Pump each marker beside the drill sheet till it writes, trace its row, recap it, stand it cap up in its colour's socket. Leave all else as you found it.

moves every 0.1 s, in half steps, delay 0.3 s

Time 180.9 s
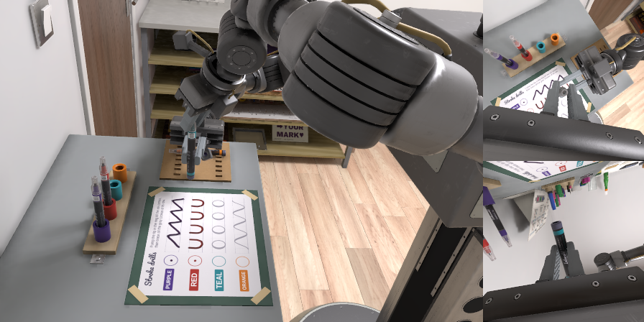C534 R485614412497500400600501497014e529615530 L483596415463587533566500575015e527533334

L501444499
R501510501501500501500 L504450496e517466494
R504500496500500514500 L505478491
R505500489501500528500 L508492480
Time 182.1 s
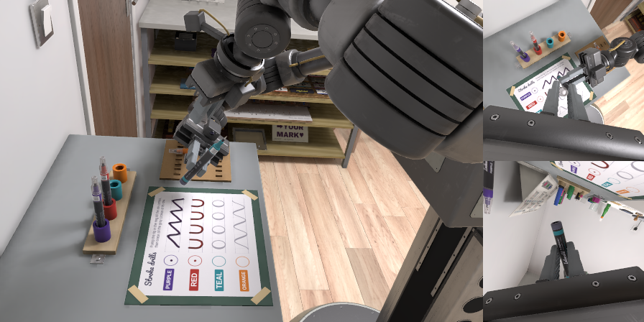C534 R488615405497500400577564498014e527614527 L490584401462586533566500575015e535527320

R521508460502502612500 L533500427e543508433
R523512461504500610500 L533500427
R523516461504500610500 L533500430
R520516464502500609500 L533500430
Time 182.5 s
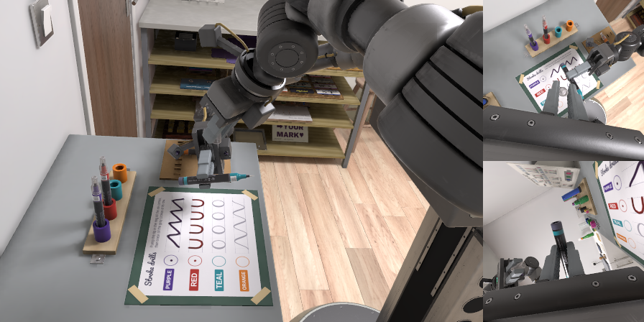C534 R493616397497500400512599500014e523612524 L496585387462586533566500575015e542528306

R523518461502500612500 L534500428
R521518462502500609500 L534500428
R520516464502500603500e485494469 L532500431
R517516467502500595500 L529500437
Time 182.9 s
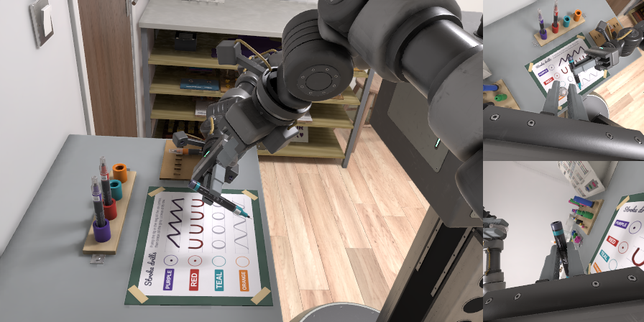C534 R496618390497500400448585502014e521612519 L502585374463587533566500575015e552530293

R513512477502500571500 L522500453
R509508487500500547500 L515500470
R504502496501500523500 L507500487
R501500499500500508500
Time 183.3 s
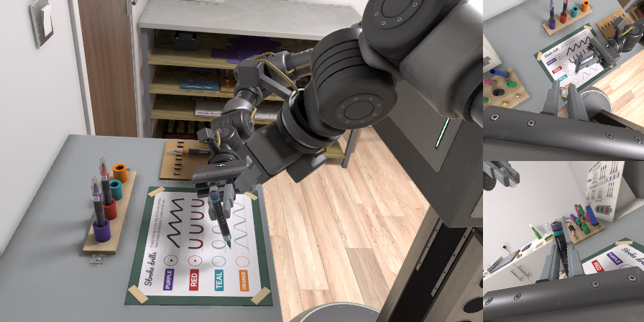C534 R501622382497500400402522503014e518612513 L509585359463587533566500575015e563534282

hold
hold
hold
R500518500
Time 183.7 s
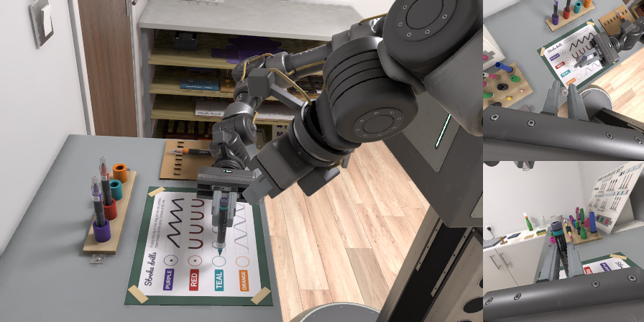C534 R502623380497500400400500503014e517612511 L511585355463587533566500575015e567536279

R500534500
R501534501
hold
R500496500
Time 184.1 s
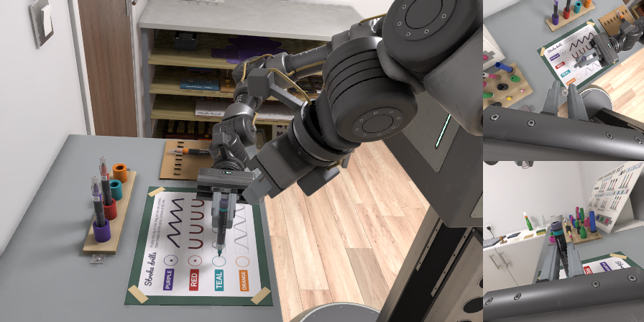C534 R502625380497500400400500503014e518612511 L511585355463587533566500575015e567536279

R500482500
R499476501
R499478501
R500486500
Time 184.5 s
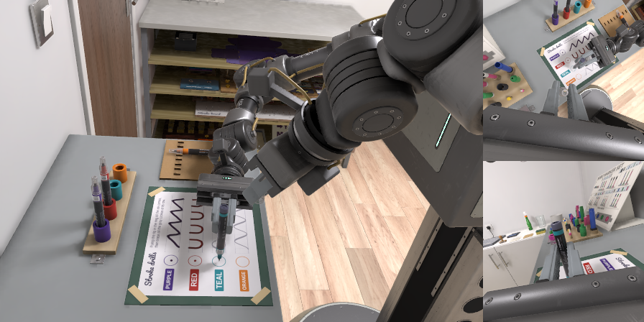C534 R502626380497499400400500503014e519614510 L511585355463587533566500575015e567536279

hold
hold
R500498500
hold
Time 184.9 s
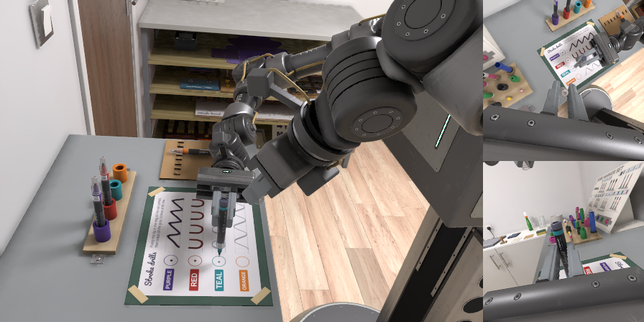C534 R502623380497500400400500503014e518612511 L511585355463587533566500575015e567536279

hold
R501518501
R501534501
R500534500
hold
R500496500
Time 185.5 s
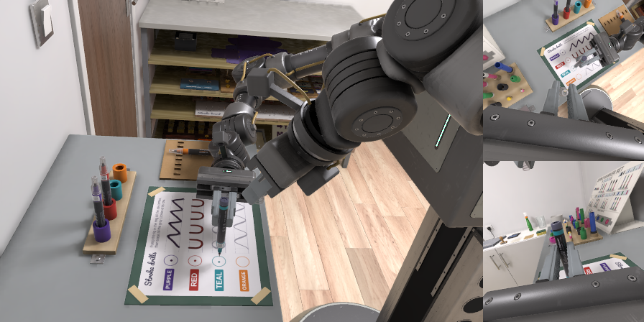C534 R502624380497500400400500503014e518612511 L511585355463587533566500575015e567536279

R499484507
R486484539
R473492570
R477506563
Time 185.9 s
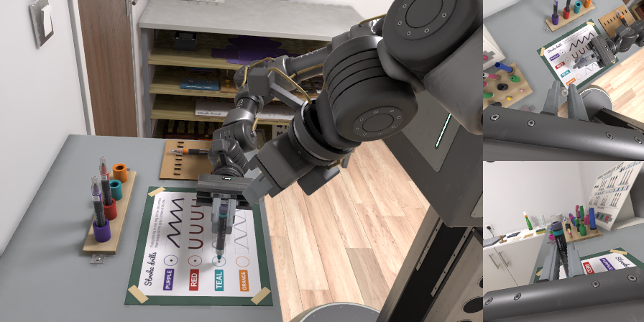C534 R502627380497499400400500503014e519614510 L511585355463587533566500575015e567536279

R490514531
R503514500
R508508486
R515502484 L500500497
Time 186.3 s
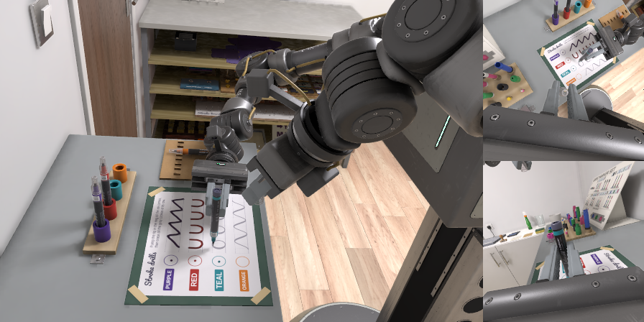C534 R499625389497500400400500503014e520611519 L511585354463587533566500575015e567536279

R521500489
R525500499
R526502508e502498510
R519502512
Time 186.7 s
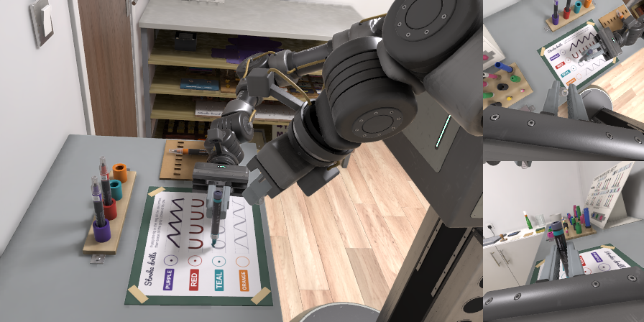C534 R499627389497500400400500503014e521612518 L511585354463587533566500575015e567536279

R512502517
R502502518
R495502520
R485502516
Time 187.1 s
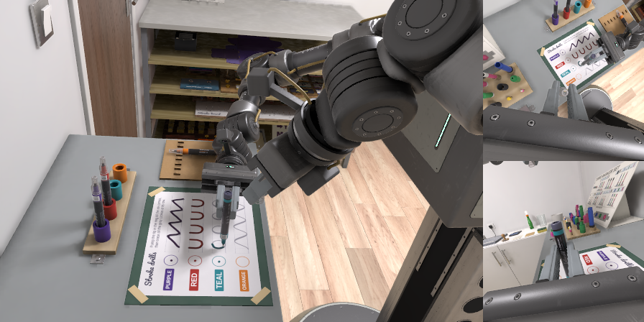C534 R504627390497499400400500503014e521612519 L511585355463587533566500575015e567536279

R478502509
R475502501
R476502494
R483502486
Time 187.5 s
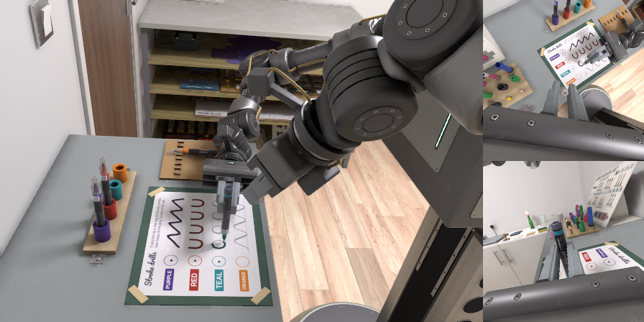C534 R503627393497499400400500503014e522612522 L511585355463587533566500575015e567536279

R488500483
R495490487
R497482500
R497486535
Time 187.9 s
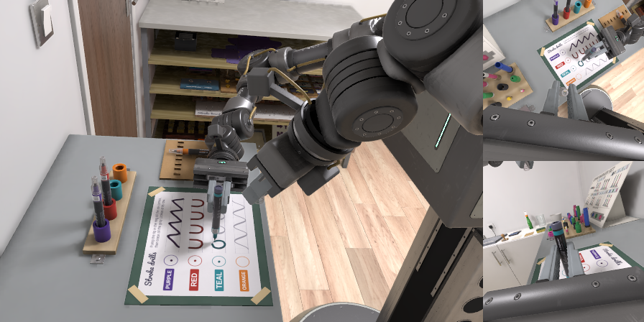C534 R499627393497500400400500503014e521611521 L511585355463587533566500575015e567536280

R495494567
R498502558
R501500525
hold
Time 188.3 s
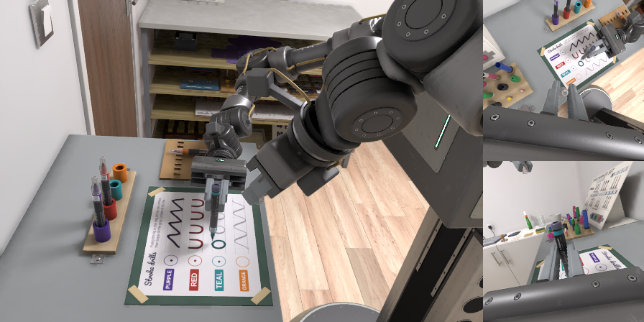C534 R498625393497500400400500503014e520609522 L511585354463587533566500575015e567536280

hold
hold
hold
R500500503
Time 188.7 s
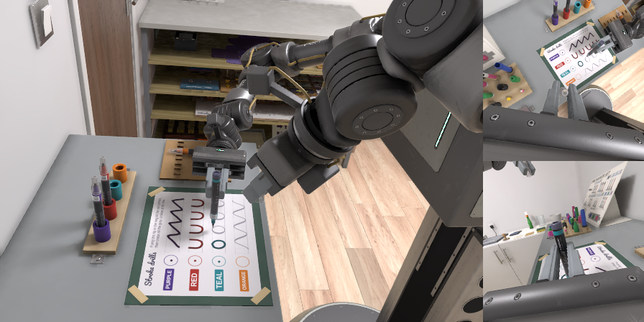C534 R498625401497500400400500503014e523608528 L511585355463587533566500575015e567536280

R500500503
hold
hold
hold
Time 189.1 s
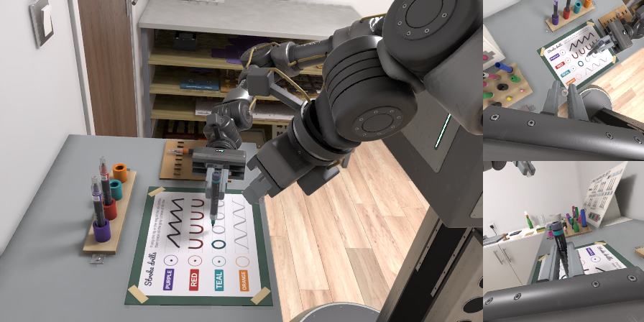C534 R498625401497500400400500503014e523608527 L511585355463587533566500575015e567536279

hold
R500508503
R502516504
R503516497
R508506488
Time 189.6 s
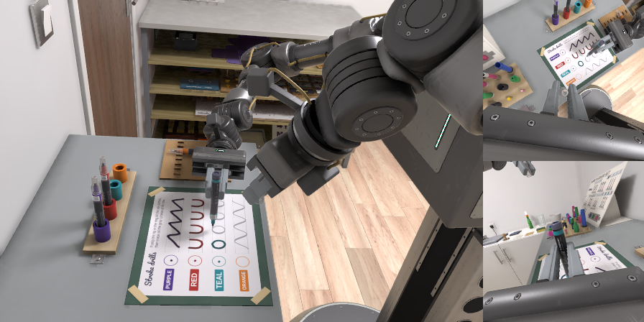C534 R498625401497500400400500503014e523608528 L511585355463587533566500575015e567536280

R515502487
R522502491
R525502499
R524502506
